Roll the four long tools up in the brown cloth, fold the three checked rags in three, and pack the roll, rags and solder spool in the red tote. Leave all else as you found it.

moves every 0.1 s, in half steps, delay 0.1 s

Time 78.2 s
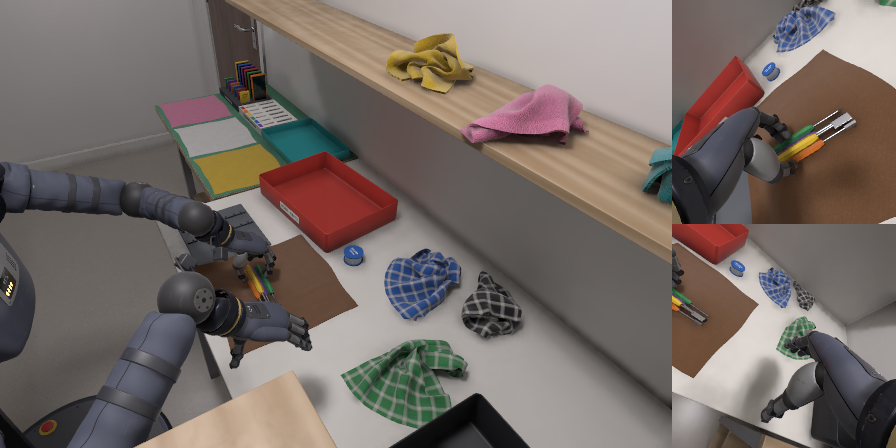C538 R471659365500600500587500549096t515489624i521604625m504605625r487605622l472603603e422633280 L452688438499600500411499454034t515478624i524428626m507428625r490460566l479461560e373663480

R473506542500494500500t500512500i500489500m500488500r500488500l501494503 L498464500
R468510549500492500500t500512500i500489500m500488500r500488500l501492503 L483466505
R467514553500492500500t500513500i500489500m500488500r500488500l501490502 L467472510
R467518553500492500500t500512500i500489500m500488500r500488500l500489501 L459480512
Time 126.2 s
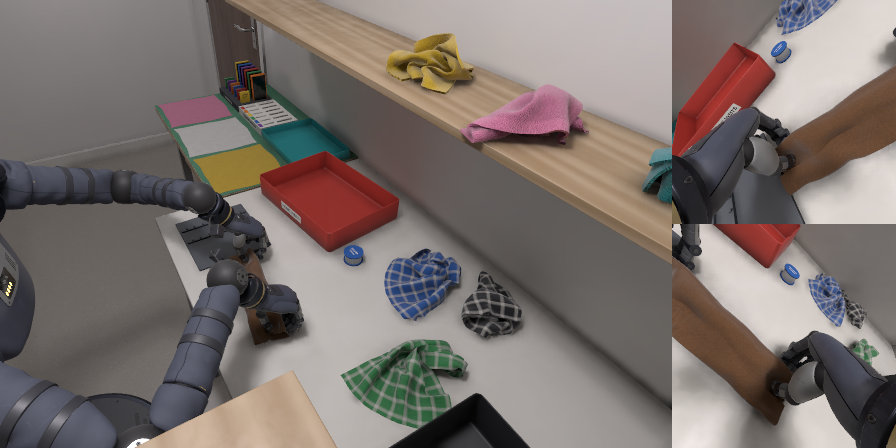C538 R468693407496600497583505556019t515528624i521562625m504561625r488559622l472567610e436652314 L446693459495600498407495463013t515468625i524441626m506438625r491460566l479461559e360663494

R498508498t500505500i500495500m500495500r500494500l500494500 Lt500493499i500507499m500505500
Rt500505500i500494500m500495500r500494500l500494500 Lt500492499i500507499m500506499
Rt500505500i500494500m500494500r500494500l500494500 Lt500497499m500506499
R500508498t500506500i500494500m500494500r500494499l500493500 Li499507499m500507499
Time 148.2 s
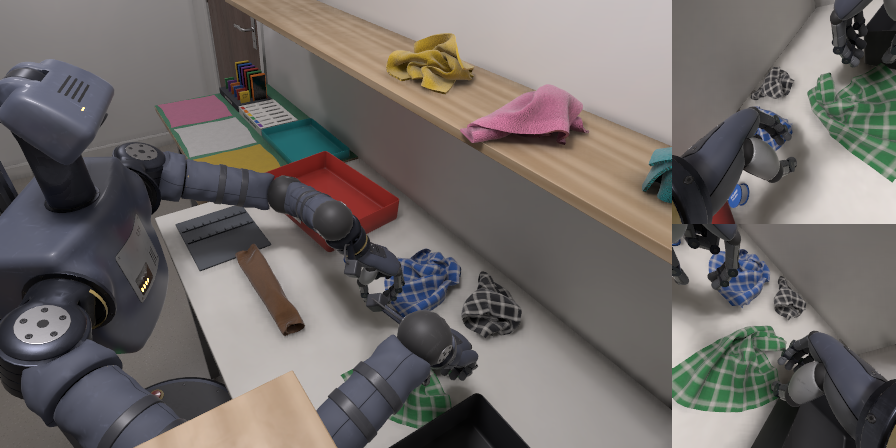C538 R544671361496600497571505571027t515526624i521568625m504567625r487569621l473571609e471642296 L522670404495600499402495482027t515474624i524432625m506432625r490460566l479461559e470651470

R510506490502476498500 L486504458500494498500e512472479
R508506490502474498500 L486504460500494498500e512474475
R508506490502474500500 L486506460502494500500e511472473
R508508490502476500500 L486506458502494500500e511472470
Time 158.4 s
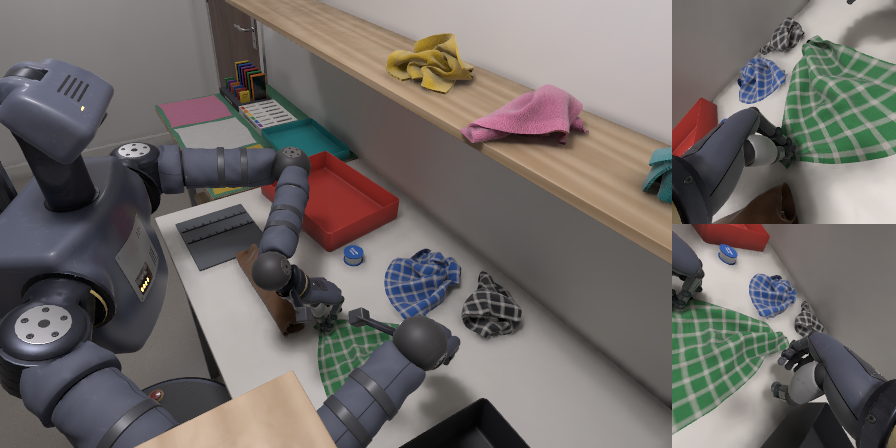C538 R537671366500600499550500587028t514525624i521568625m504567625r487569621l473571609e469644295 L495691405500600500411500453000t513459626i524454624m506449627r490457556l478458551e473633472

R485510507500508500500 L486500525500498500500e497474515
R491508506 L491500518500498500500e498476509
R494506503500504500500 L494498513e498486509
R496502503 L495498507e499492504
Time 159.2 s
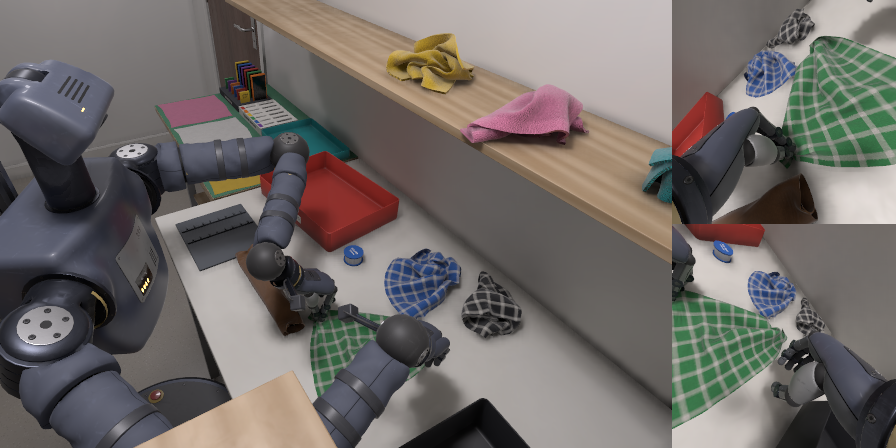C538 R534674368500600500555500584028t514525624i521568625m504567625r487569621l473571609e468645293 L492691410500600500412500452000t513459626i524454624m506449627r490457556l478458551e472626477

R492500500500504500500
R485500497500508500500 L498500500500504500500
R477502494500512500500 L498500500500508500500
R470502493500514500500 L500500500500512500500
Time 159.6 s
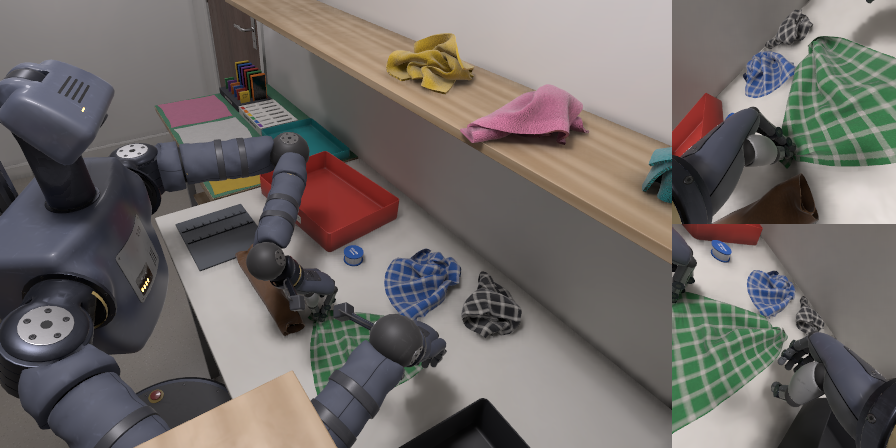C538 R532674367501600500558500581028t514525624i521568625m504567625r487569621l473571609e467645292 L492691410500600500411500454000t513459626i524454624m506449627r490457556l478458551e472626477

R464504494500518500500 L500500500500514500500
R460506493500520502500 L500500500500514500500
R460508491500520500500 L500498500500514500500
R462510491500520500500 L500498500500514500500
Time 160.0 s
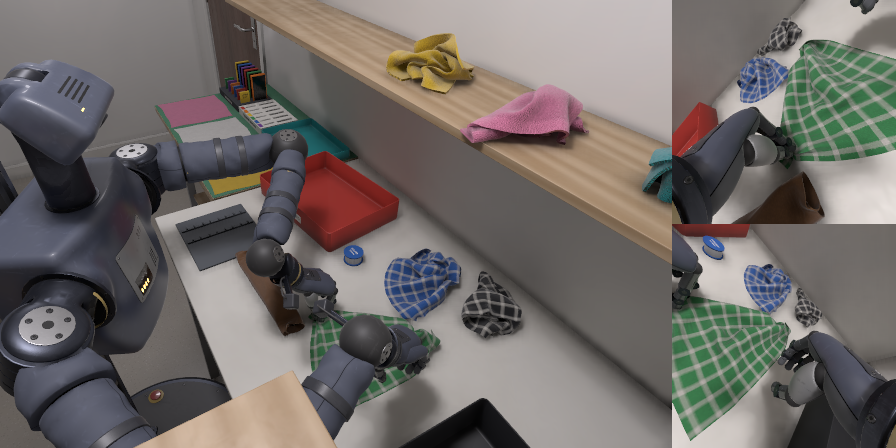C538 R524675366500600500569500572028t514525624i521568625m504567625r487569621l473571609e462646287 L492691410500600500407500464000t513459626i524454624m506449627r490457556l478458551e472626479

R460510493500520500500 L500500500500516500500
R460510493500520500500 L500500500500516500500
R460514493500520502500e480498481 L500500502500514500500
R462514493500520502500 L500500500500514500500
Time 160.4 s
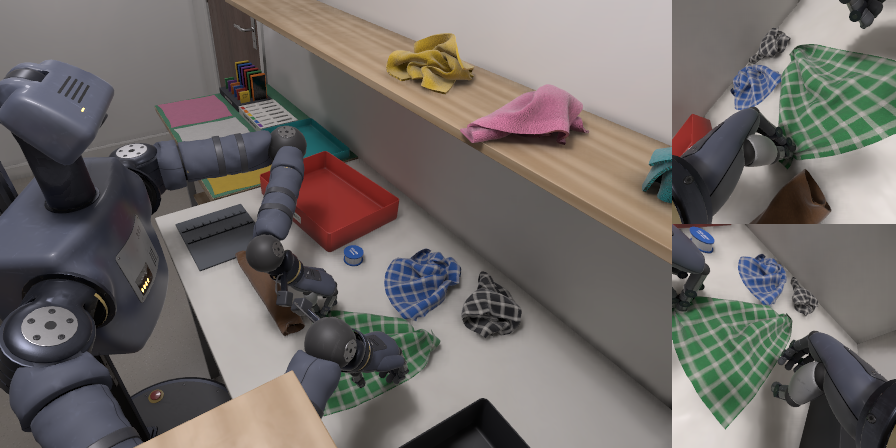C538 R515677364501600500580500560028t514525624i521568625m504567625r487569621l473571609e457647282 L492691410500600500403500475000t513458626i524454624m506449627r490457556l478458551e470625482

R460516493500520500500 L500500500500516500500
R458522492500520500500 L500500500500516500500
R458526492500520500500 L500498500500514500500e496490509
R462528493500518500500 L500498500500512500500
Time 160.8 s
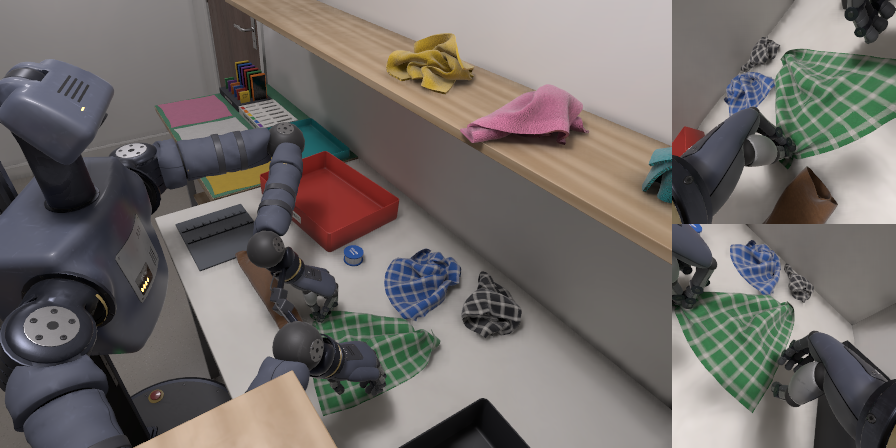C538 R506682362500600500588499547028t514525624i521568625m504567625r487569621l473571609e453648278 L492691410500600501401500486000t513458625i524454624m506449627r490457556l478458551e469624485

R473530495498516500500 L500500500498512500500
R483530497498512500500 L500502500498510500500
R494526499500506500500 L502500502500508500500
R498526498 L500500500500506500500
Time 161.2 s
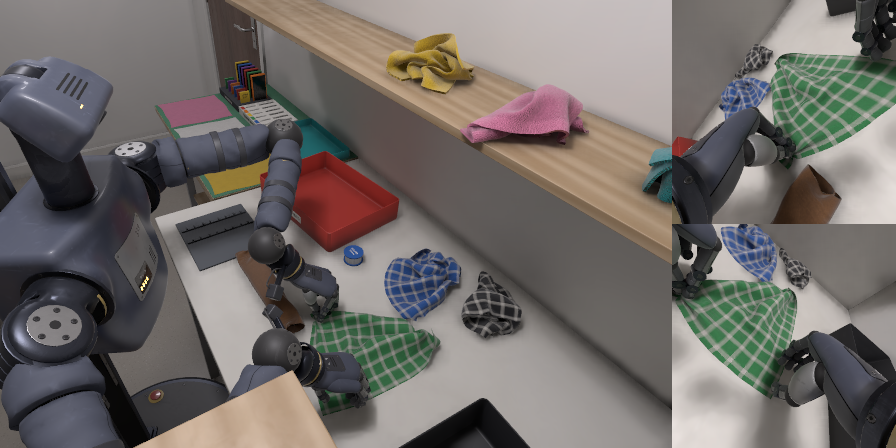C538 R501688361501600500593499537028t514525624i521568625m504567625r487569621l473571609e449650277 L492691410500600500400500495000t513458625i524454624m506449627r490457556l478458551e468623487

R500520500 L500500500500506500500
R500514500
L500500500500502500500
R500502500
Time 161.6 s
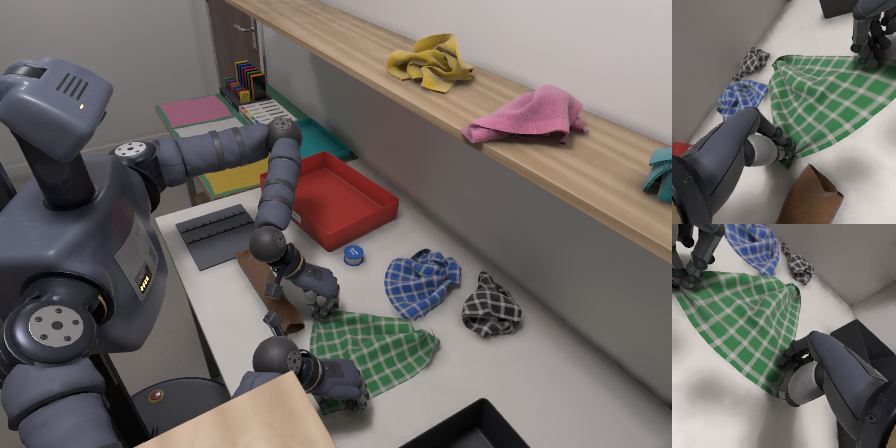C538 R501692361500600500593500537028t514525624i521568625m504567625r487569621l473571609e448652277 L492691410499600500400499498000t513458625i524454624m506449627r490457556l478458551e468623489

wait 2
R500500500
R500504500
R500506500
R500506500
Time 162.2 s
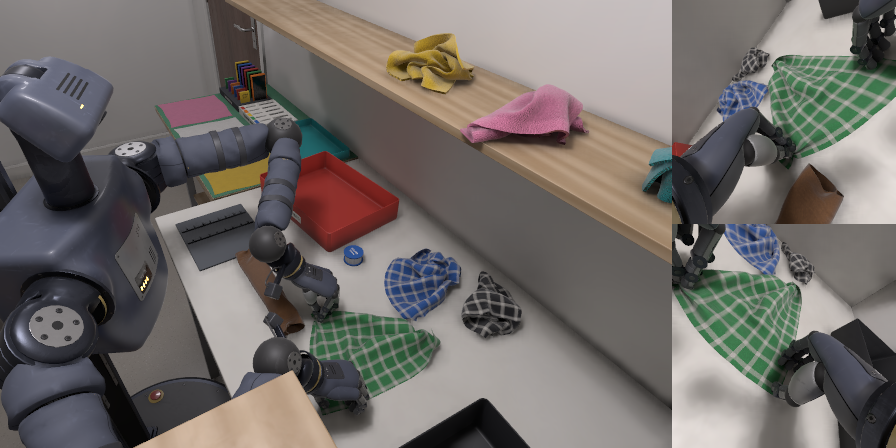C538 R501693361501600500593500537028t514525624i521568625m504567625r487569621l473571609e448652277 L492691410499600500400499498000t513458625i524454624m506449627r490457556l478458551e468623489

R500506500
R500508500
Rr500497500l500497500
Rt501505500i500498500m500499500r500494500l500494500
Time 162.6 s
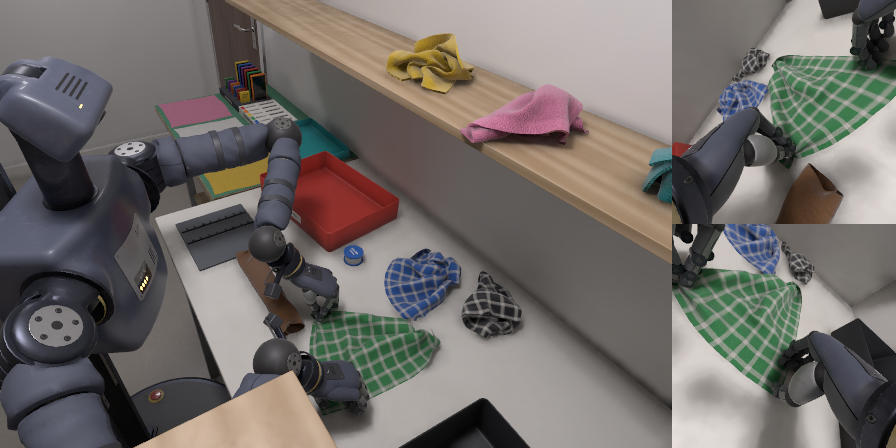C538 R501693361501600500593499537028t514525624i521568625m504567625r487569621l473571609e448652277 L492691410500600500400500498000t513458625i524454624m506449627r490457556l478458551e468623489

Rt501509498i500496499m500498499
Rt501511498i500495499m500497499
Rt501507498r500498500l500498500
Rt500501500i500499500m500499500
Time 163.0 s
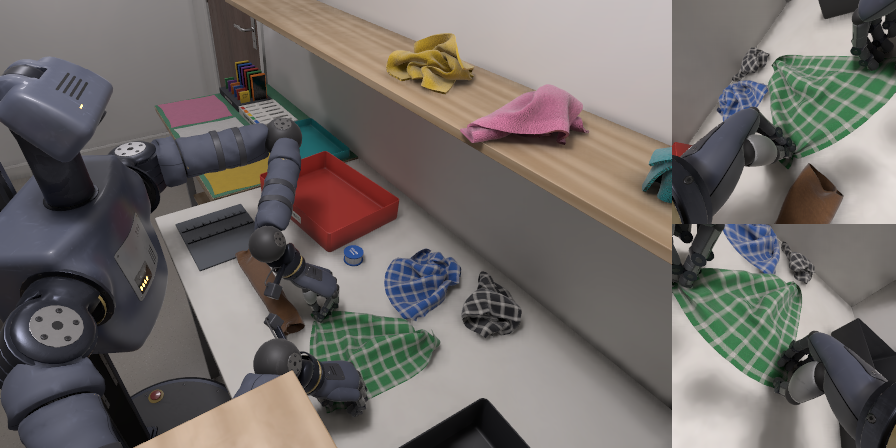C538 R501693361501600500593499537016t515533622i521564624m504565624r487563621l472565609e448652277 L492691410499600500400499498000t513458625i524454624m506449627r490457556l478458551e468623489

Rt500497501m500500501r500498500l500498500
Rt500496502i500501501
R498508500t500496501
Rr500499500l500499500
Rt500497501m500499501r500498500l500498500
Rt500497501
hold
Rt500502500i500498500m500499500
Rt501513496i500493498m500496498
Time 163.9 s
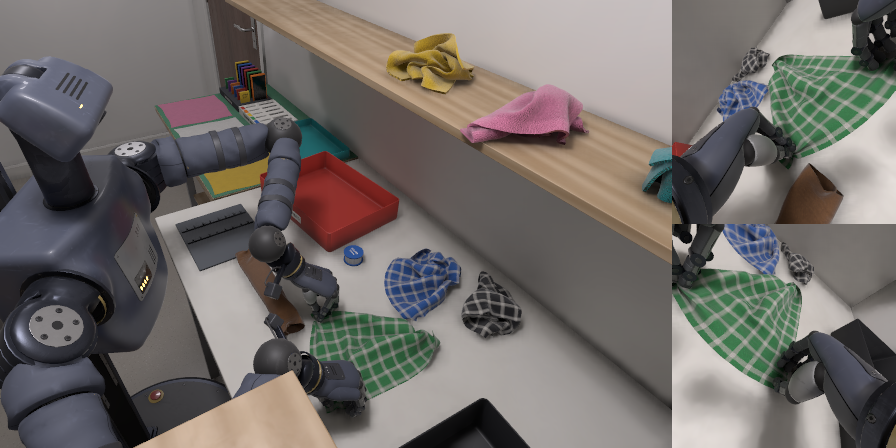C538 R502693361501600500593499537016t515532623i521563625m504563625r487559621l472561609e448652277 L492691410500600500400500498000t513458625i524454624m506449627r490457556l478458551e468623489

R496508499t503525490i499486495m500493497
Rt504529487i499485494m500492497r500499500l500499500
Rt503520490i499489496m500494498
R500506500i500488496r500498500l500498500
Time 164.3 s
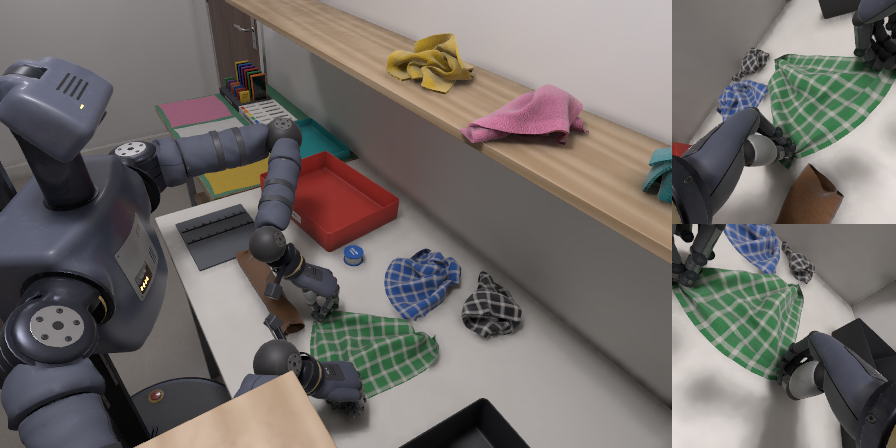C538 R501694361501600500593499537000t516545619i520557623m504556622r487558621l472560609e448653277 L492691410499600500400499498000t513458625i524454624m506449627r490457556l478458551e468623489

R500508500t503518491i500486496m500496500r500497500l500497500
Rt503519490i500486495
Rt503520490i499485495m501496499r500497500l500497500
Rt503521489i499485494m501495498r500497500l500497500
hold
Rt502522489i498484494
